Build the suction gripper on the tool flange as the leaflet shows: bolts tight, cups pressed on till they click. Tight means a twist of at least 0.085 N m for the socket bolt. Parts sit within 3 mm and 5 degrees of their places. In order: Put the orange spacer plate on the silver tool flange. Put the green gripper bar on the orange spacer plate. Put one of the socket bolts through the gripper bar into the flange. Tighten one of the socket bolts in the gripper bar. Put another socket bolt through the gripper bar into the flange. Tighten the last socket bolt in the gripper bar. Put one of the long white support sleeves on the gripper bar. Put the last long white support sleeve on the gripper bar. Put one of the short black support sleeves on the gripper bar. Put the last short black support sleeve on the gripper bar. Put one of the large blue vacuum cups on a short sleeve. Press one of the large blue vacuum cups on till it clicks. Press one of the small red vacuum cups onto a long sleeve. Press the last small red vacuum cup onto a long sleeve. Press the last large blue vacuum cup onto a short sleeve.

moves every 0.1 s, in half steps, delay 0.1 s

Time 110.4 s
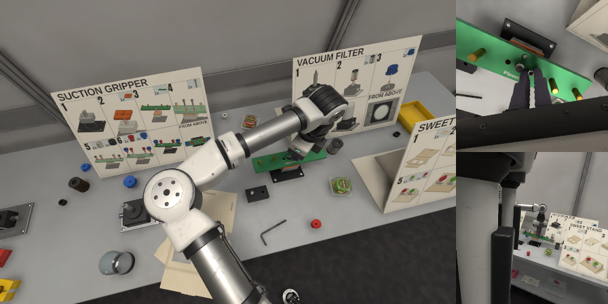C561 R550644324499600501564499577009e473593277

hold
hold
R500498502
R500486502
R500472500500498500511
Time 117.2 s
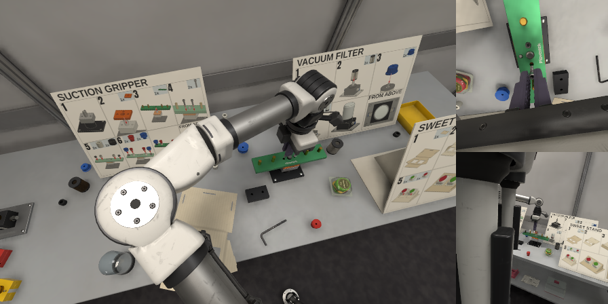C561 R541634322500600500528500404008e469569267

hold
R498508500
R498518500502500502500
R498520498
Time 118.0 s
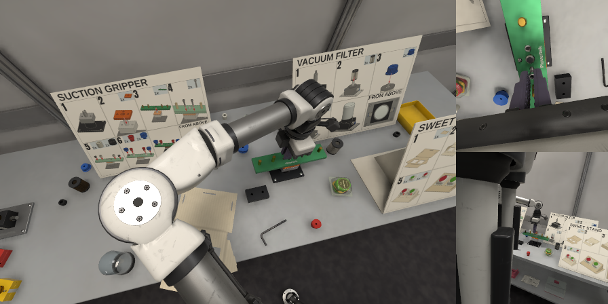C561 R540640322499600501528501404008e469571267

R500524500
R500516500
hold
hold
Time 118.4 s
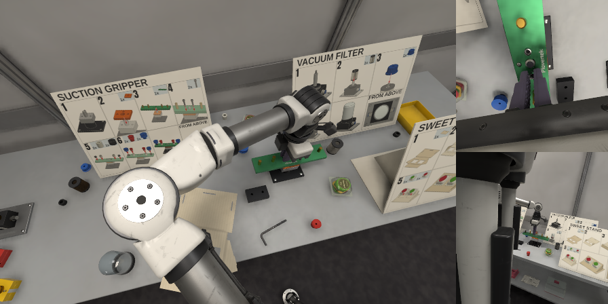C561 R541643322499600501528501404008e469573268

R500504500500500500510
R500504500500500500508
hold
hold
R500498500500498500500
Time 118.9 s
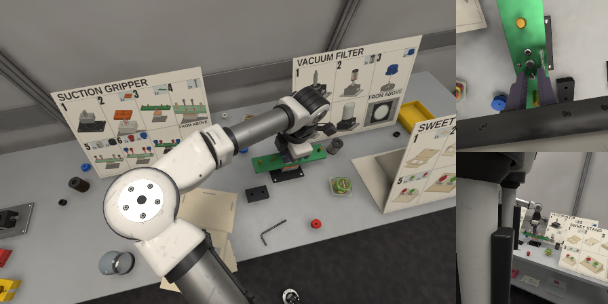C561 R541644322499600501528501404016e469573268

R500496498500494500500
R498496500500494500484
hold
hold
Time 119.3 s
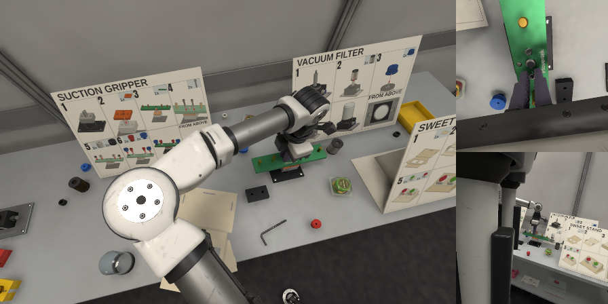C561 R540644322499600501531501405009e469573268

hold
R500500500500526500500
R500500500500574500500
R500500500498610500500e491530504
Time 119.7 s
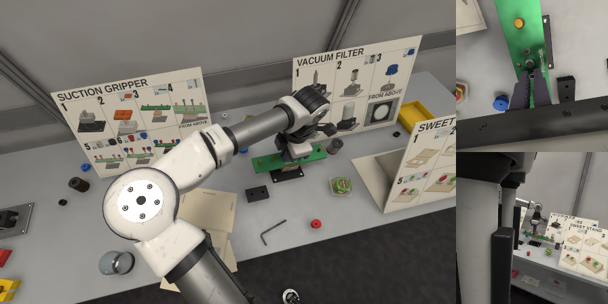C561 R540643322499600501519501402008e469573268

R500500500498624500500
R500500500500626500500
R500500500500626498500
R500500498498628498500
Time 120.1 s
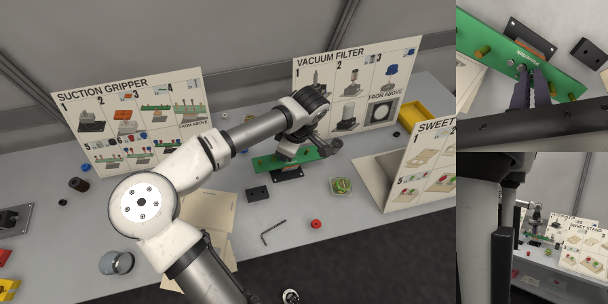C561 R540643322499600501437500422008e467579269

R500500498498628500500
R500500498500626500500
R500500498500626500500
R500500498498626500500e499524504
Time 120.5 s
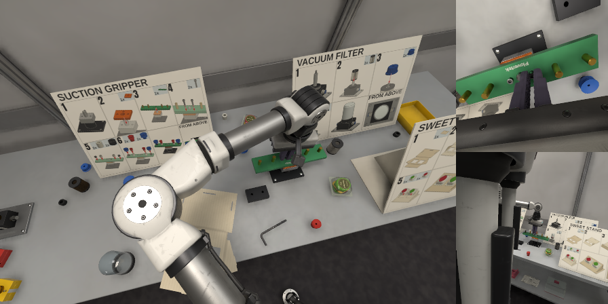C561 R540643323500600501401500512008e466584270

R500500498498628500500
R500500498498628500500
R500500498498626500500
R500500498498626500500
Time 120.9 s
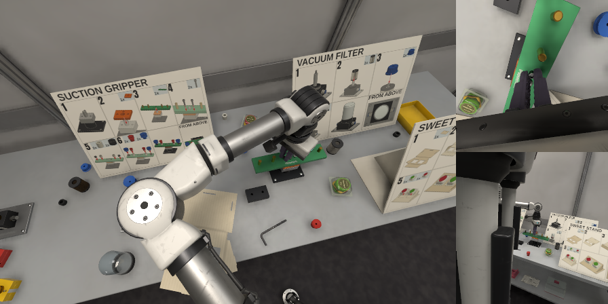C561 R541643323500600501438499579008e466587270

R498500498498626500500
R498500498500628500500
R498500498500628500500
R498500500498626502500e503518506
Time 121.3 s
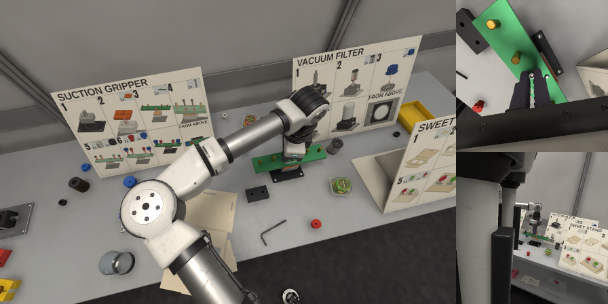C561 R541643322500600501523499597008e466590270

R498500500498626502500
R498500500498626500500
R500500500500628500500
R500500500500626500500
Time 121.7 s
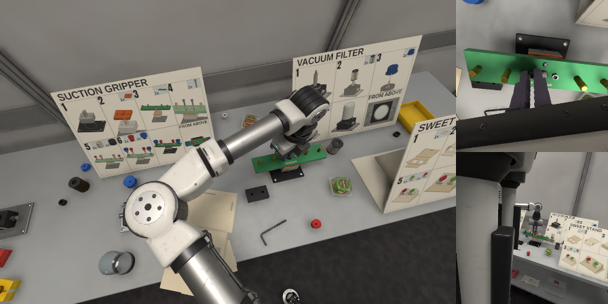C561 R540643322500600500595500533008e466594271

R500500500500626500500
R500500500500628502500
R500500500500628502500
R500500500498600500510e503514504
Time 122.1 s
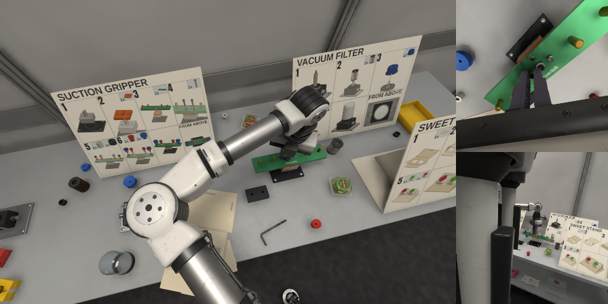C561 R540643322500600501584501446008e466595271

R500500500498552500508
hold
hold
R500500500500500500500
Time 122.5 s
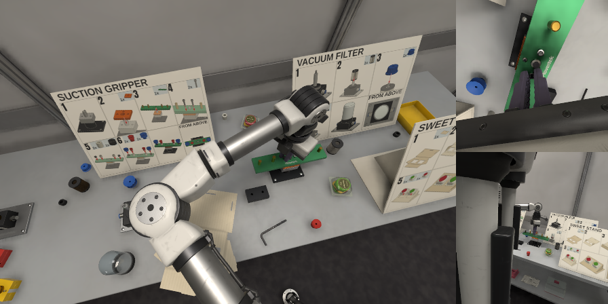C561 R540643322500600500570500429018e466597271

hold
R500500500500474500500
R500500500500426500500
R500500500502388500500
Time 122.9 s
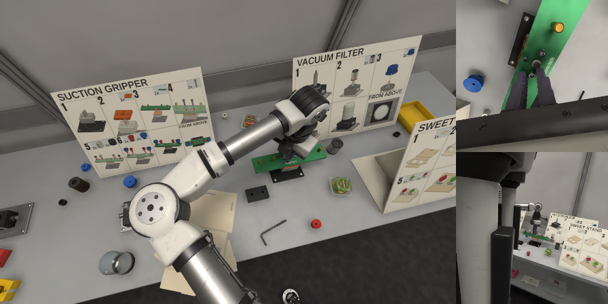C561 R540643322500600500584500445016e466596271

R500500500502374500500
R500500500500372500500
R500500500500374500500
R500500500500374500500
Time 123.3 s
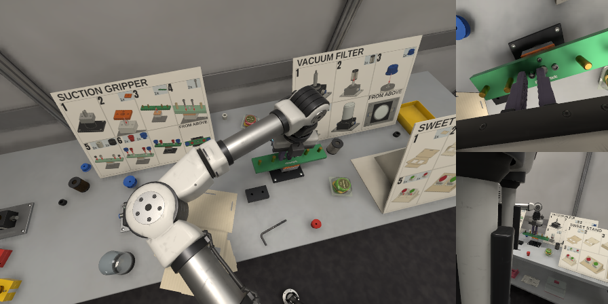C561 R540643322500600500598500521016e466594271

R500500500500374500500e500496500
R500500500500372500500
R500500500500372500500
R500500500502374500500
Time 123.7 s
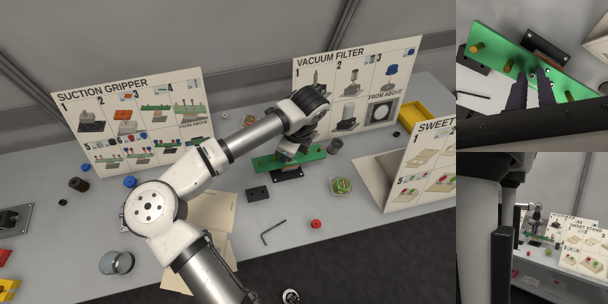C561 R541643322500600500545500589016e466592271

R500500500502374500500
R500500500500374500500
R500500500500374500500
R500500500500374500500
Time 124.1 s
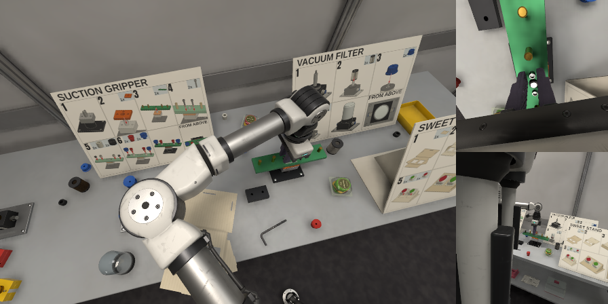C561 R541643322500600500449500586016e466588270

R500500500502372500500e499486496
R498500500502372500500
R500500500500374500500
R500500500500374500500
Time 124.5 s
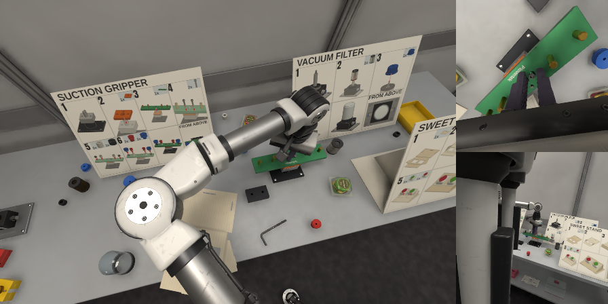C561 R540643322500600501403500524016e466586270

R500500500500374500500e502484498
R500500500500374500500
R500500500500372500500
R500500500502372502500
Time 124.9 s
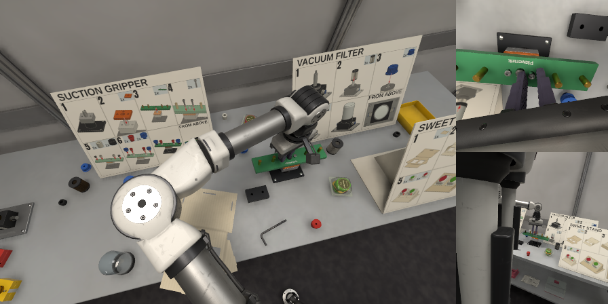C561 R540643322500600500420500440016e467582269

R500500500500374502500
R500500500500374500500e504480497
R500500500502374500500
R500500500502400500493
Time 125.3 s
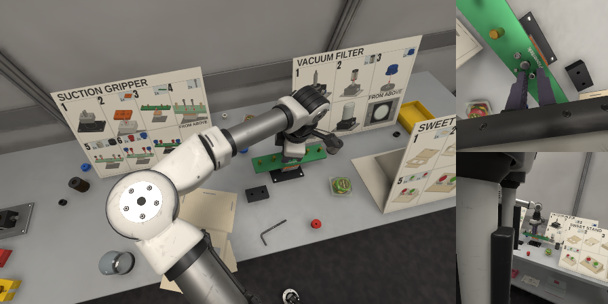C561 R540643322500600501509501400016e468575268

R500500500500448500500
hold
hold
R500500500500500500500
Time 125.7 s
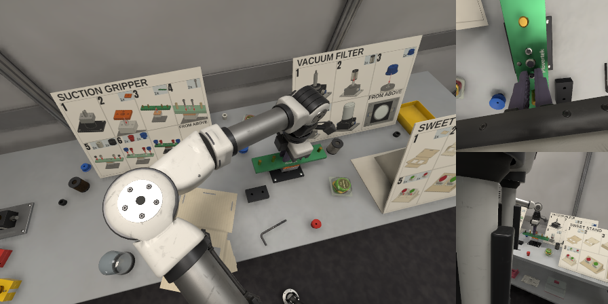C561 R540643322500600500531501405009e468574268

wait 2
R500500500500550500500
R500500500500600500500
R500500500500626500500
R500500500500626500500
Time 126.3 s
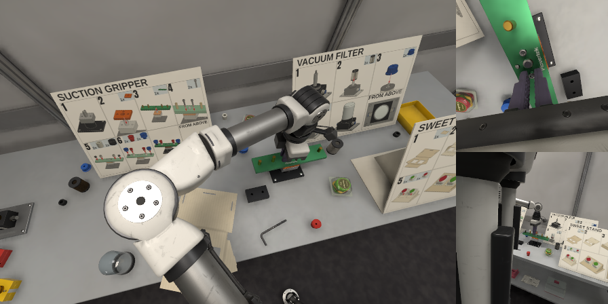C561 R540643322500600501499501400009e468576268

R500500500498626500500e495532505
R500500500498626500500
R500500498498626500500
R500500498500628500500
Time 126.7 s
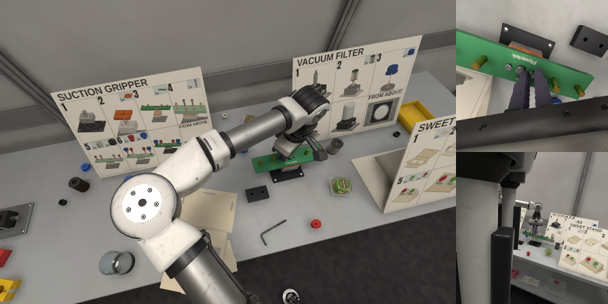C561 R540643323499600500421500438009e467581269

R500500498500628500500
R500500498498626498500
R500500498498626500500
R500500498498626500500
